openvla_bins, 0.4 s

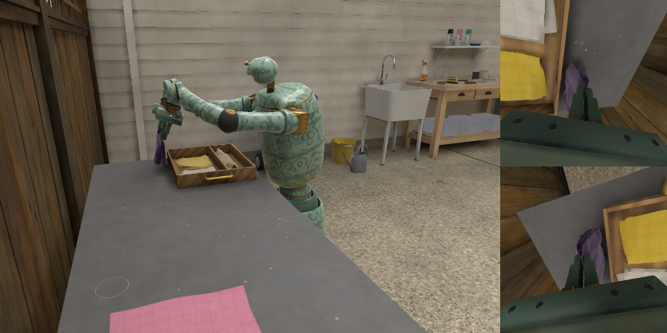R -420 -164 1657, -29 95 14, 90 21 39, 5. L -383 -132 1563, -35 90 27, -89 -23 -39, 4. Base. Camera 563, 0 -94 -33

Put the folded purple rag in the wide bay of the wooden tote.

144 140 141 127 126 131 10 143 140 141 127 127 129 9 128 128 128
